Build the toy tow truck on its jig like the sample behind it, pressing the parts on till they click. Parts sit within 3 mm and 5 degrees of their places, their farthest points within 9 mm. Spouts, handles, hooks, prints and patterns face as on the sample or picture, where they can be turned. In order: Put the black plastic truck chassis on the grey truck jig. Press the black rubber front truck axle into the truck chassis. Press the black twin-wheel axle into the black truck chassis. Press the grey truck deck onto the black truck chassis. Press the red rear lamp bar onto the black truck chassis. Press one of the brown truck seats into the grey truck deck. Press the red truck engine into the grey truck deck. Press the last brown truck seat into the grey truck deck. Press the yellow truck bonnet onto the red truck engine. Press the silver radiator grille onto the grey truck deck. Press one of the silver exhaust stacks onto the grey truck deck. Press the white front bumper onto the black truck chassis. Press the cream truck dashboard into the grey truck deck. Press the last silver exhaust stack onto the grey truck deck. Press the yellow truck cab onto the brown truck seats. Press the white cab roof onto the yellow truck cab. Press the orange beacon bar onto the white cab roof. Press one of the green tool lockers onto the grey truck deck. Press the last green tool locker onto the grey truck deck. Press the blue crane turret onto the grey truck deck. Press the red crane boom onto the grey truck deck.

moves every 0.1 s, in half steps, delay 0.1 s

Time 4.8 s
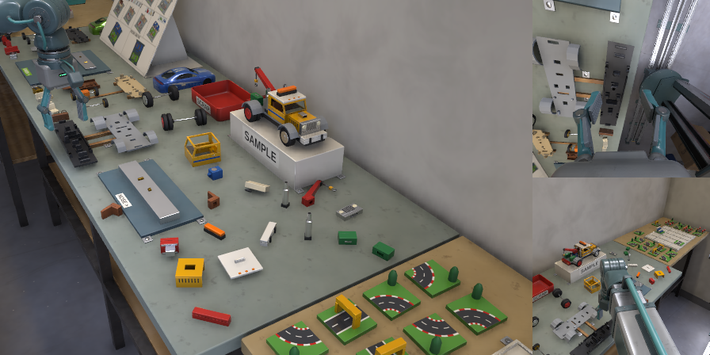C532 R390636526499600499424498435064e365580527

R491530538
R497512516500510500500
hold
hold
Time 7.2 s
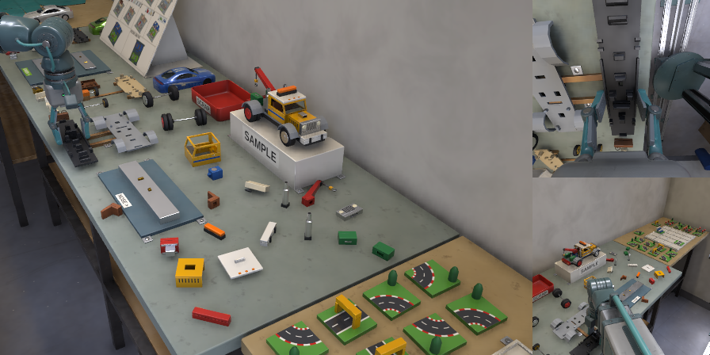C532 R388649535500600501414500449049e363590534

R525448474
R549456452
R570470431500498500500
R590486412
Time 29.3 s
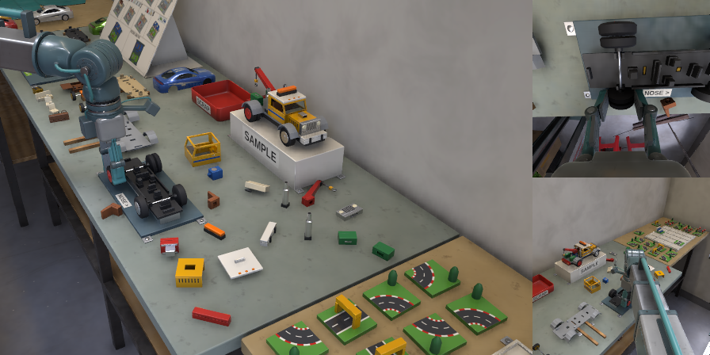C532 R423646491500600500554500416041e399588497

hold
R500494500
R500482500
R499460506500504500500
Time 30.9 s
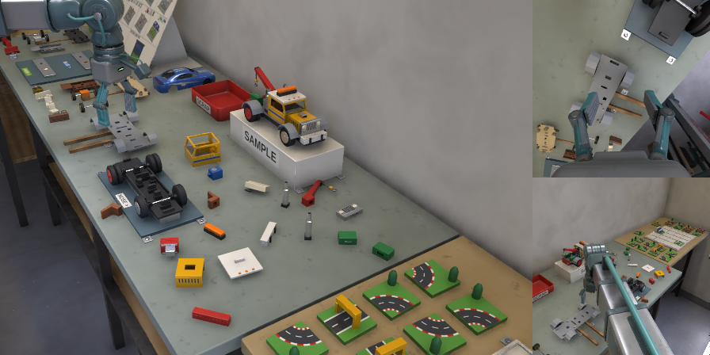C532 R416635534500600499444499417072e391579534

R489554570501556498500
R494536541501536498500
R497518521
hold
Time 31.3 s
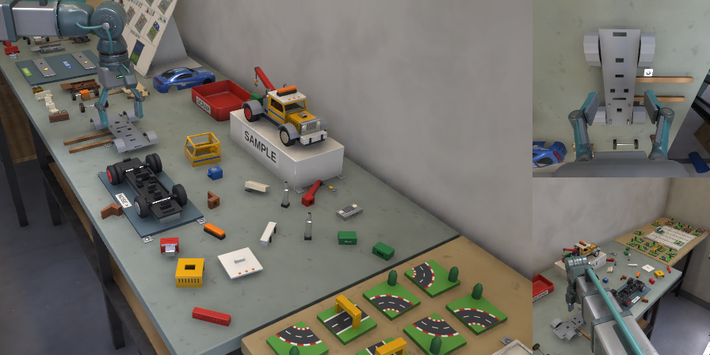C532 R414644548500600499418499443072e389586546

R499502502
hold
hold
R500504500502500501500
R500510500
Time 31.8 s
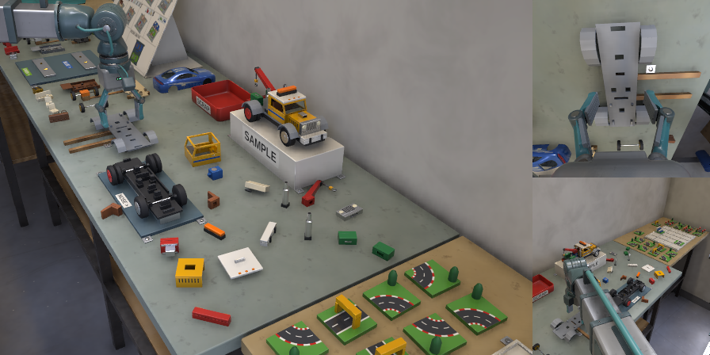C532 R414645549500600500416500446072e389587546

R500522500502500501500
R500530500502500501500
R500528500
R500522500
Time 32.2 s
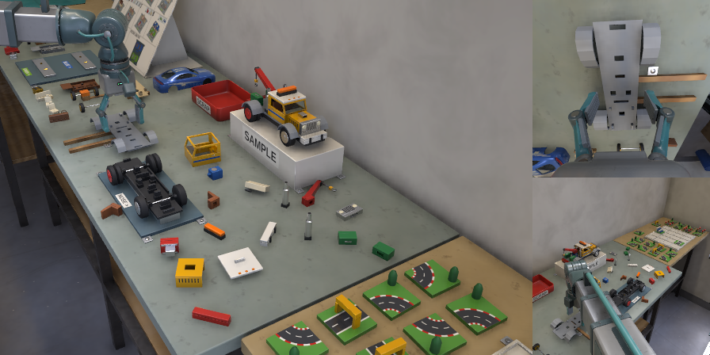C532 R414649549499600501416500446072e389590546

R500514500
hold
hold
hold
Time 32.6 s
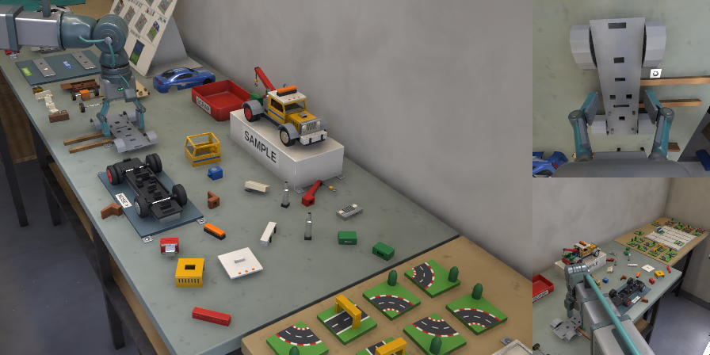C532 R414651549499600501416500446072e389592546

R500500500500500500460
R500500500500500500460
R500500500500500500460
R500500500500500500460
R500500500500500500460
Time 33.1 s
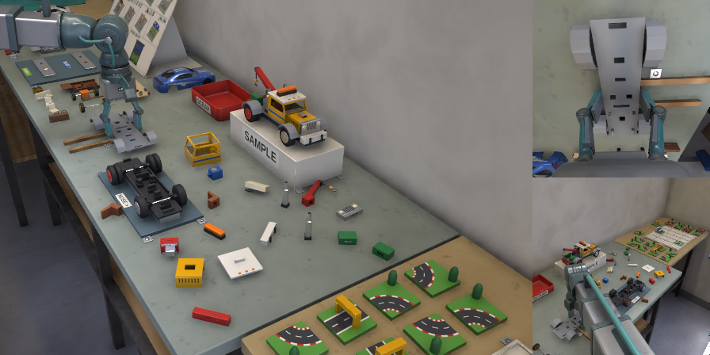C532 R414651549499600501416500446058e389592546

R500500500500500500490
R500500500500500500490
R500500500500500500490
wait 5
R500490500
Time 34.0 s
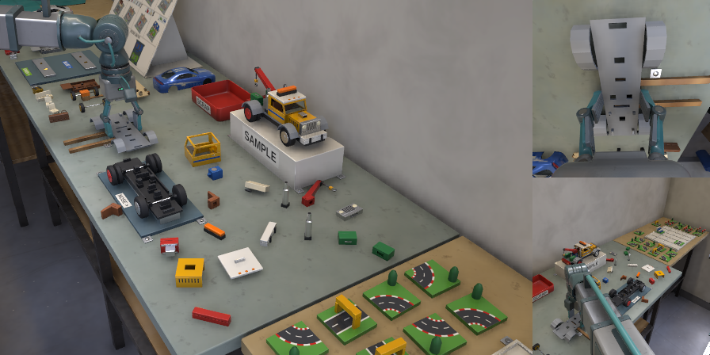C532 R414651549499600501416500446057e389592546

R502476496
R507450486
R513430468
R525422439
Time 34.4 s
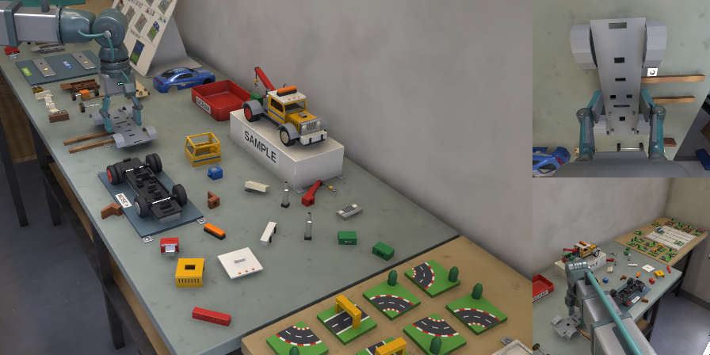C532 R414646548499600501416500446057e390589545

R535430411
R547452385
R554472366
R558488357
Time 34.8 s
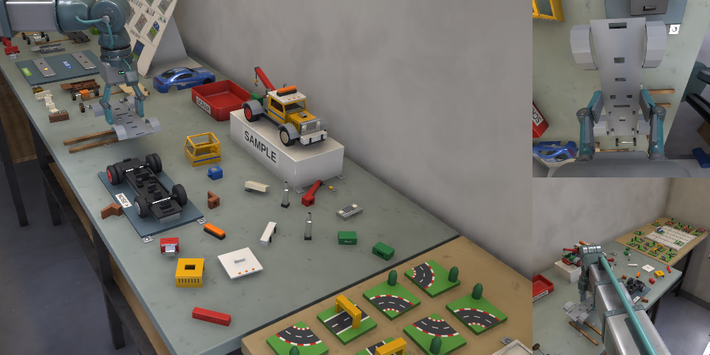C532 R420636533499600501416500446057e395580534

R558496353
R558500353
R558500353
R555500360
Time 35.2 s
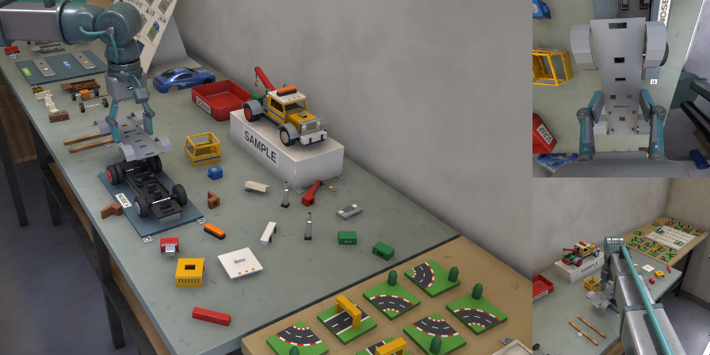C532 R430635508499600501416500446057e405578514

R552502372
R543514394
R531526420
R519532451
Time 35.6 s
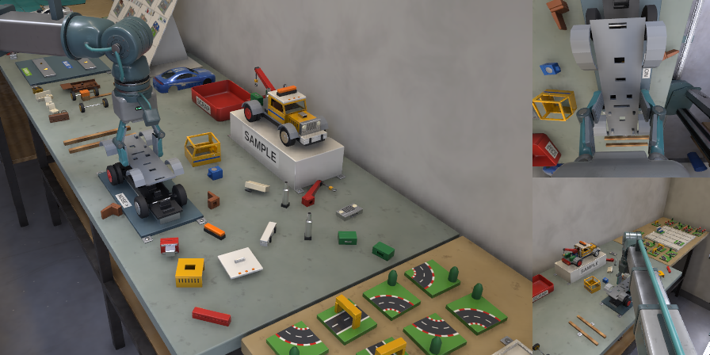C532 R439636488499600501416500446057e414579495

R509530476
R503520493
R501510498
hold
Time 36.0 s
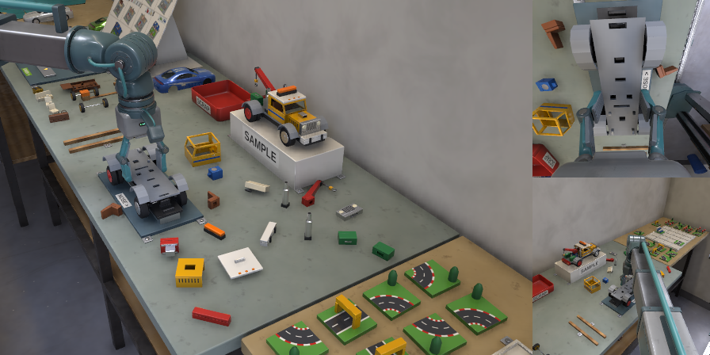C532 R440641483499600501416500446057e417583489

hold
R500500500
R500504500
R500508500
R500510500
R500510500
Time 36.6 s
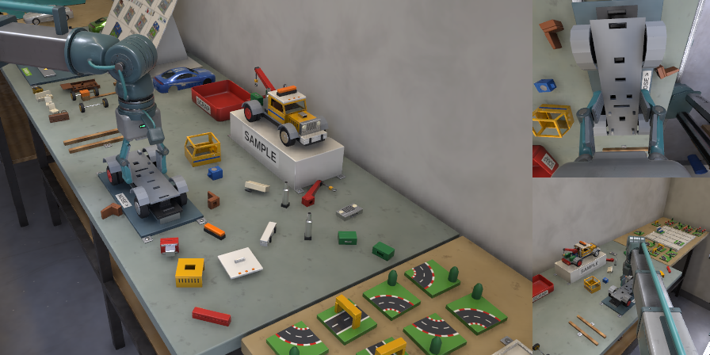C532 R440642483499600501416500446057e417584489

R500510500
R500512500
R500512500
R500512500
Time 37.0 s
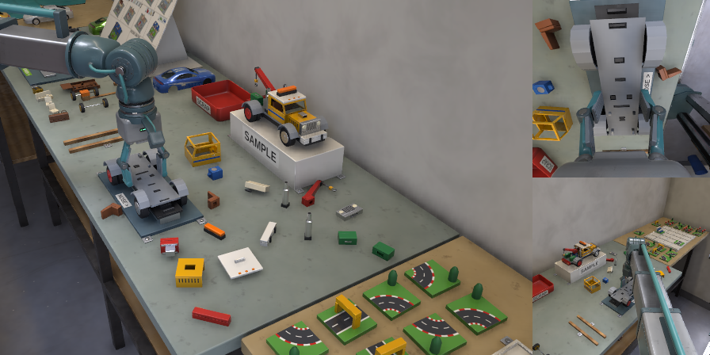C532 R440643483499600501416500446057e417586489

hold
hold
hold
R500502500501500498510
R500502500501500498505
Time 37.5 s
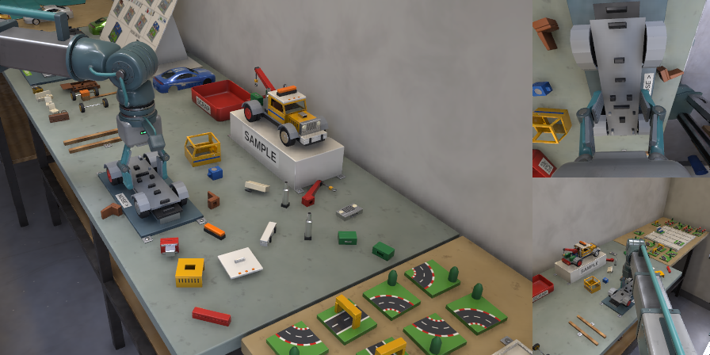C532 R440645483500600501416500446057e417587489

hold
hold
R500496500
R500486500
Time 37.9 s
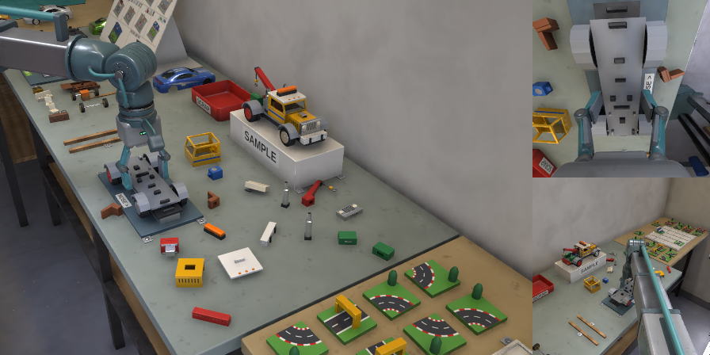C532 R440645483500600501416501446063e416587489

R502470496499500502509
R508446484499504502500
R518426466500510500500
R533430434500520500500
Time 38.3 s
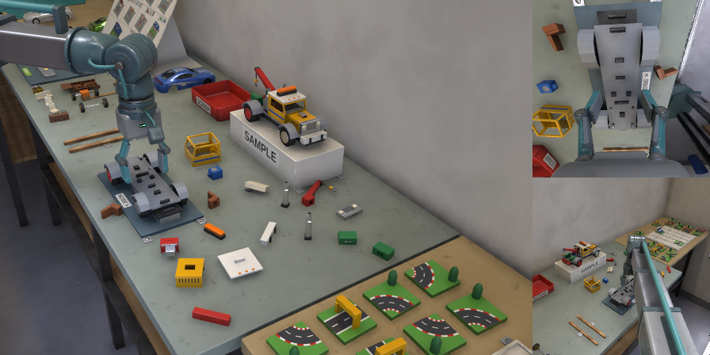C532 R442637481500600501415500448063e418580487

R548448403500530500500
R564472373500540500500
R573488355500546500500
R577496346499548502500
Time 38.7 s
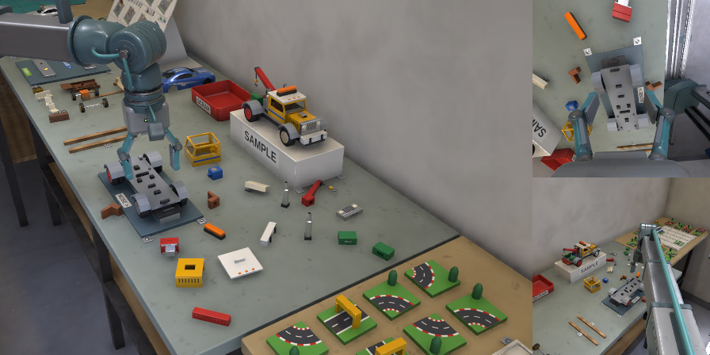C532 R449631466500600501407500463072e424575476

R579500342497548501500
R577504342497548501500
R577510342498548499500
R577530342498550499500
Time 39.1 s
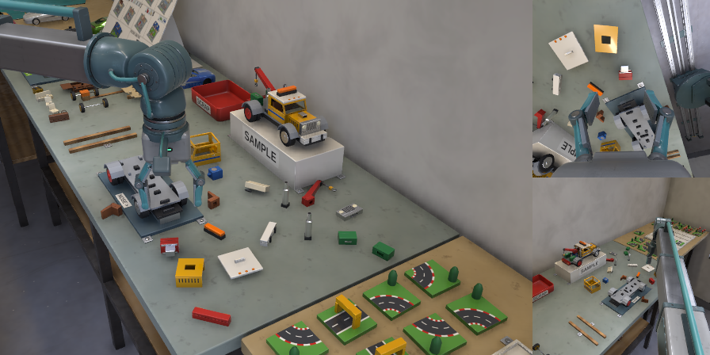C532 R462631439499600501400499490072e438574452

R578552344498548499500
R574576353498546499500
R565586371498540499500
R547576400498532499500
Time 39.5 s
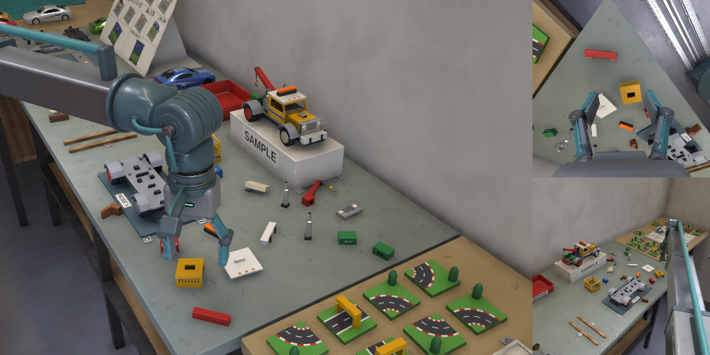C532 R475639414500600500402500518072e452581428

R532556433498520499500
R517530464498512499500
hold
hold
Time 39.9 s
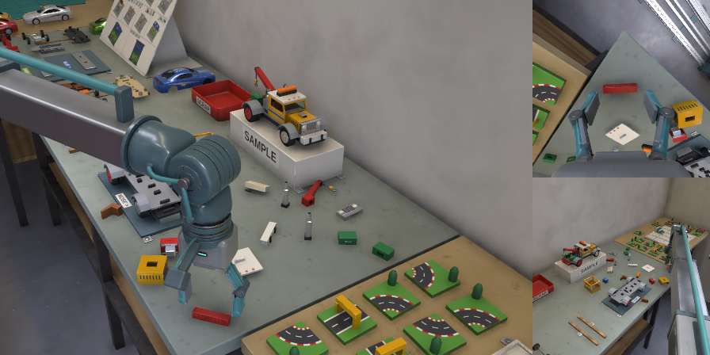C532 R480649402500600500405500530072e459590416

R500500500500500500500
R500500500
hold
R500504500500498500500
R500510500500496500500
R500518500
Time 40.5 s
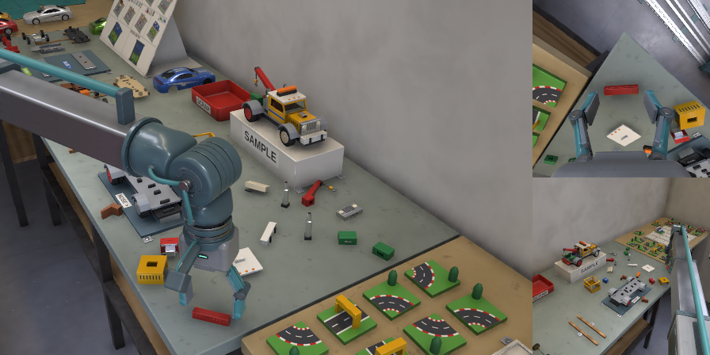C532 R481649402500600500405500530072e459591415

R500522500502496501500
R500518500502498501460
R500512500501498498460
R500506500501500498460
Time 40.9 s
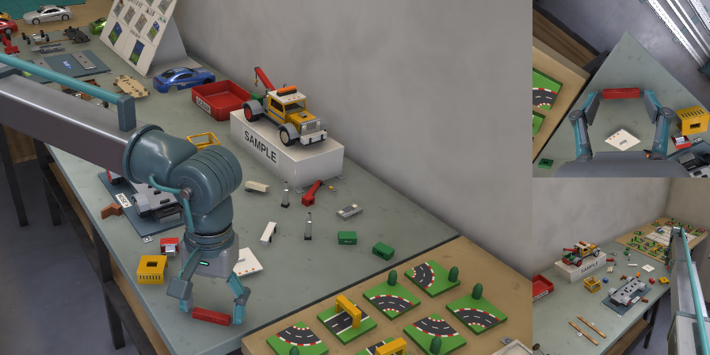C532 R481652402500600500404499528072e459594415

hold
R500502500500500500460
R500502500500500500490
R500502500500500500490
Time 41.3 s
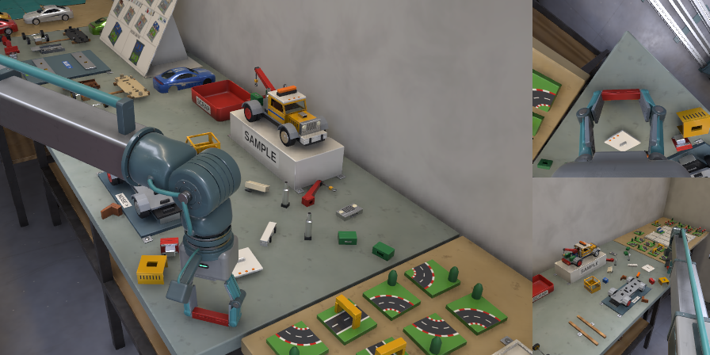C532 R481653402500600501404500528058e459594415

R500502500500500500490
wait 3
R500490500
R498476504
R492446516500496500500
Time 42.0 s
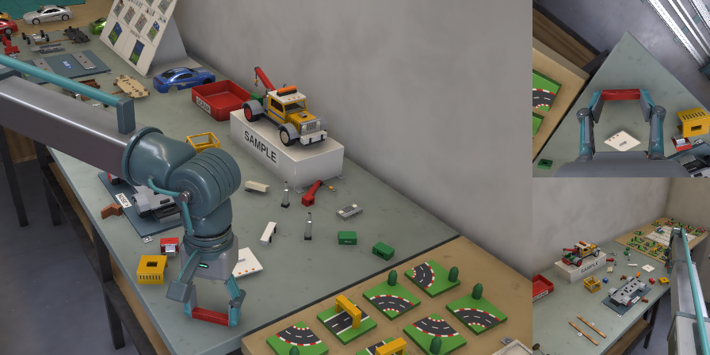C532 R481652402500600501404500528057e459594415

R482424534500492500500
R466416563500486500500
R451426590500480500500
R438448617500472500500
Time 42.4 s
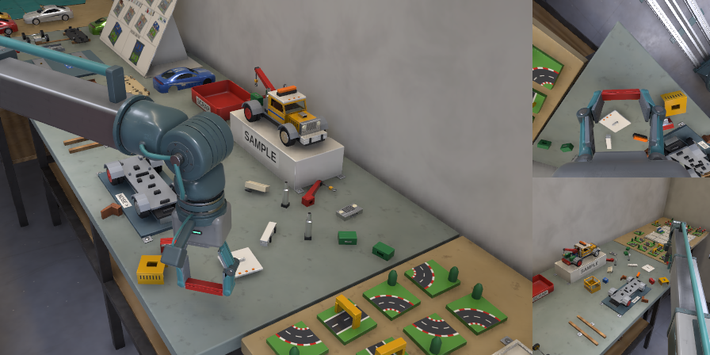C532 R477641409500600500403500523057e456585419

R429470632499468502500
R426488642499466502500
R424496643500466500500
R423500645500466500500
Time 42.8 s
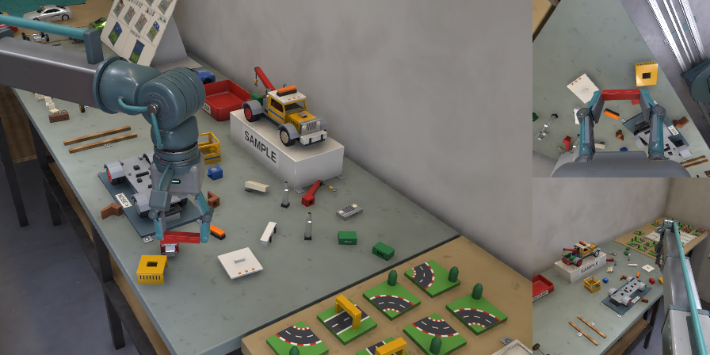C532 R466635431500600500400500505057e445579439

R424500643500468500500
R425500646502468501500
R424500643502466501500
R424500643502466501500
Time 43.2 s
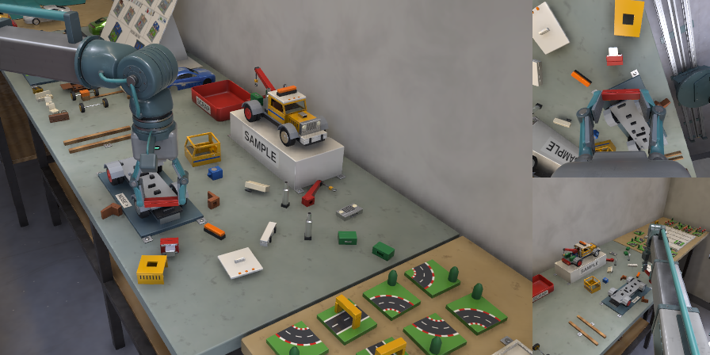C532 R453635455500600500401500486057e431579462

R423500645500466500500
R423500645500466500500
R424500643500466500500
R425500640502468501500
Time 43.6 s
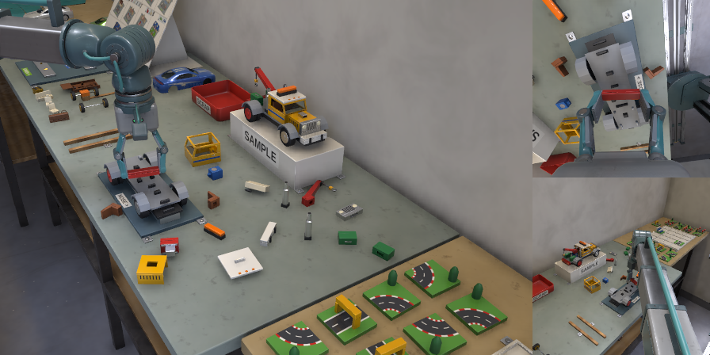C532 R440635479500600499406500466057e417579484

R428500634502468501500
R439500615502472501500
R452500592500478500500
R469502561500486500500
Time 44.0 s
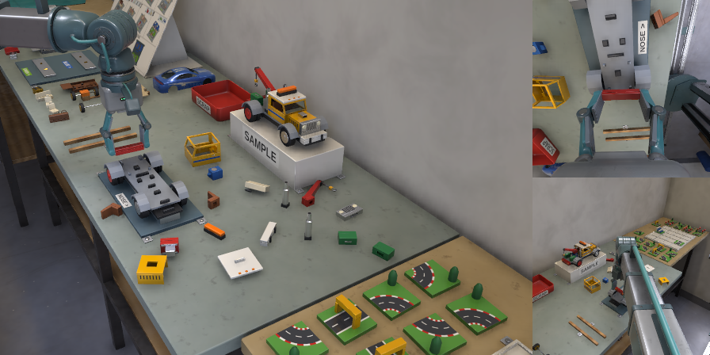C532 R428635501500600500413500450057e405579504

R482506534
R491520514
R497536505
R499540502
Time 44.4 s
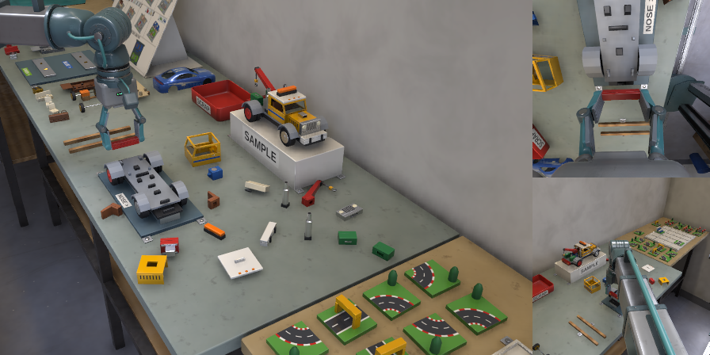C532 R425637507500600500416500446057e400580511

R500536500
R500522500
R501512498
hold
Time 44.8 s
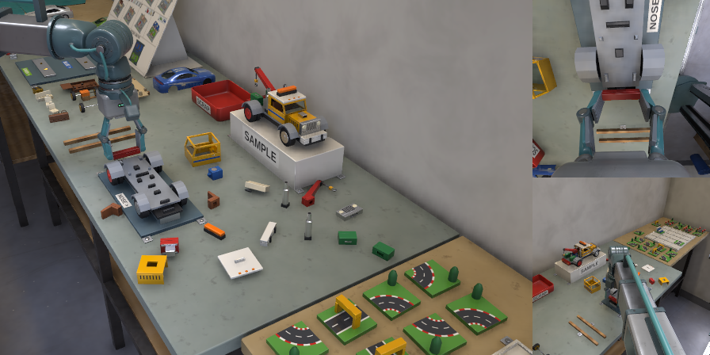C532 R425642507500600500416500446057e400585511

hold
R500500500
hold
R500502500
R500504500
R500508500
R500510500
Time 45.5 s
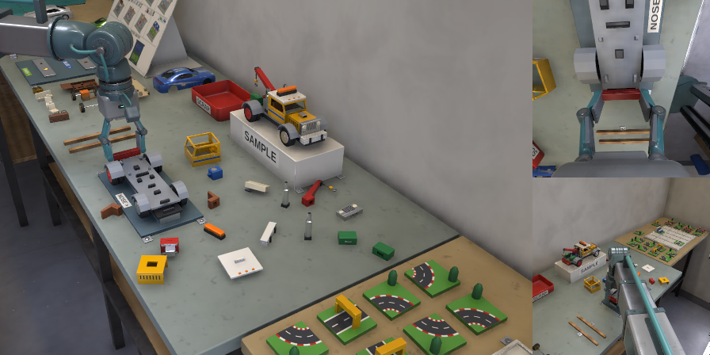C532 R425643507500600500416500446057e400585511

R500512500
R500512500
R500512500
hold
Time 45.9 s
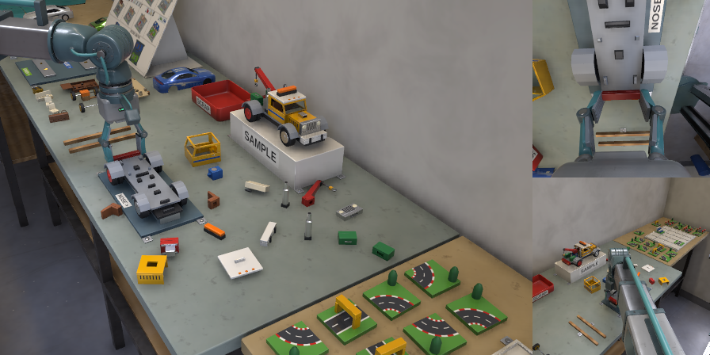C532 R425645507500600500416500446057e400587511

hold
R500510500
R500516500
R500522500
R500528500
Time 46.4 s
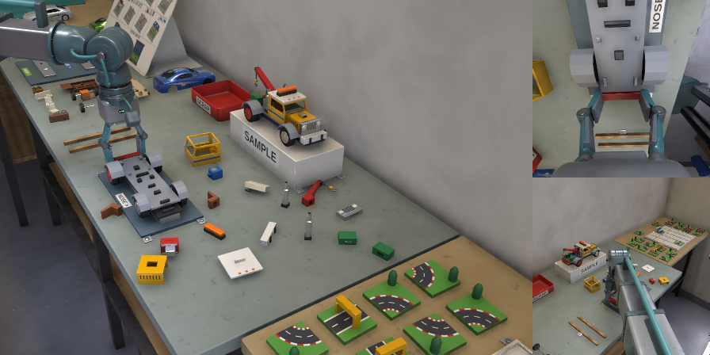C532 R425646507501600499416500446057e400588511

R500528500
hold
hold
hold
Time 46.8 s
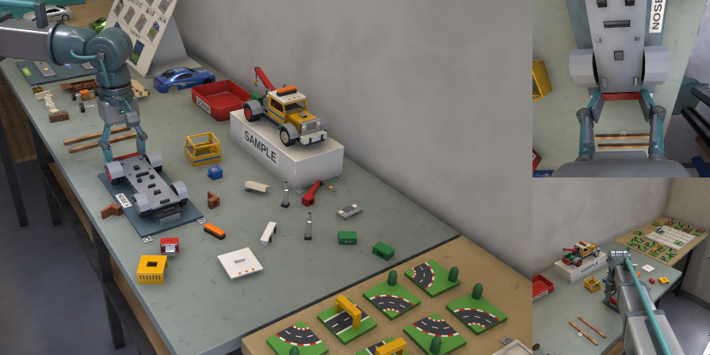C532 R425646507501600499416501446058e400588511

hold
R500512500
R499504502500500500510
R499502502500500500505
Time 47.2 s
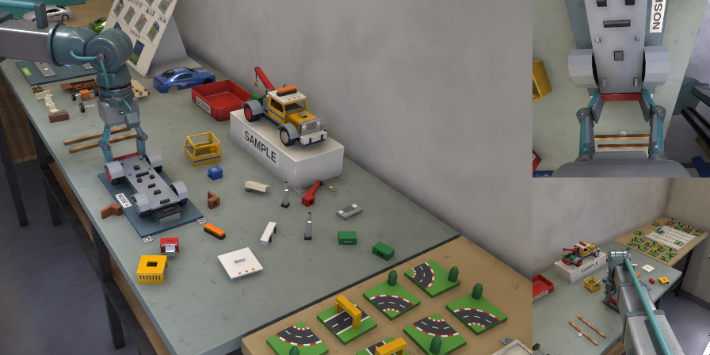C532 R425646507501600499416500446057e400588511

hold
hold
hold
hold
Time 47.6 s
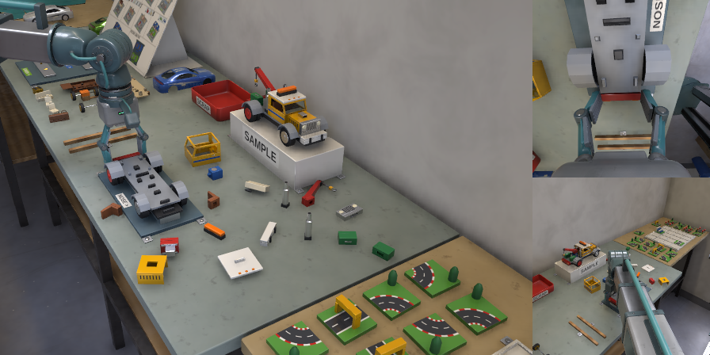C532 R425647507501600499416500446063e400589511

R500498500
R498490499e500490500
R500476500e500476500
R500458500e500458500
R500442500e503442499
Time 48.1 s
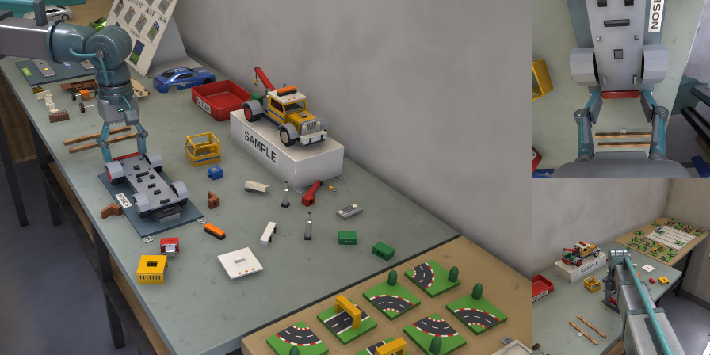C532 R425644507501600499416500446063e400587511

R500434500e500436500
R500442500e500442500
R500444500e500444500
R500446500e500446500
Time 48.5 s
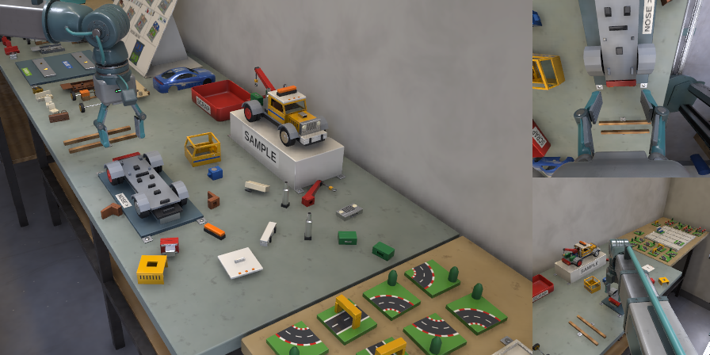C532 R425634507501600499416501446063e400577511

R500448500e500448500
R500450500e500450500
R500454500e500452500
R500464500e500462500
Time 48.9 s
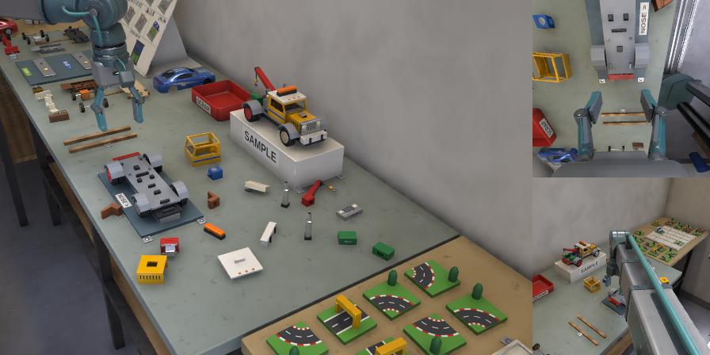C532 R425625507501600499416501446063e400568511

hold
hold
hold
hold
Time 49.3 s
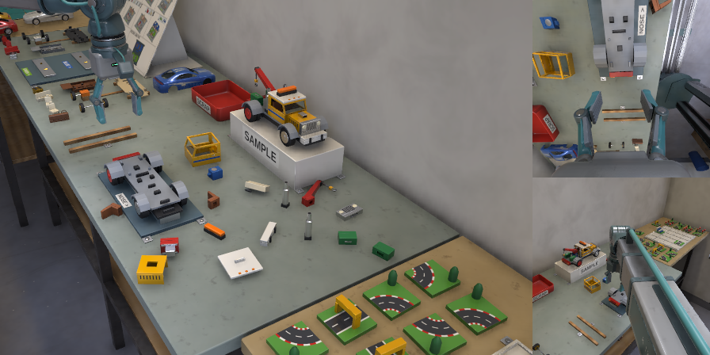C532 R425622507501600499416500446063e400563511

R511498492500498500473
R526500483500496500500
R554500466500492500500
R578500451500488500500
R607500433500484500500
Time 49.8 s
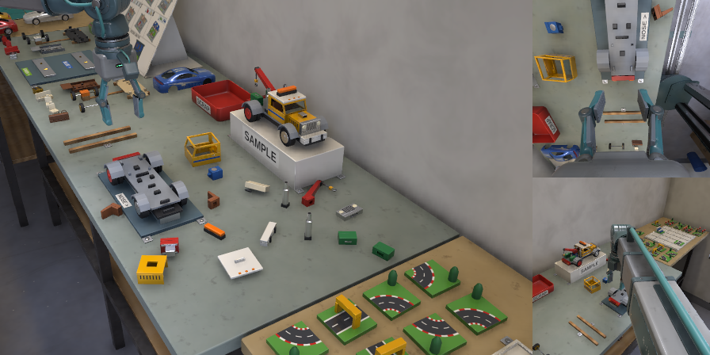C532 R428622505501600499417500445047e403563509

R623500421499482502500
R634502413501480503500
R637504412501480503500
R633520415500480500500
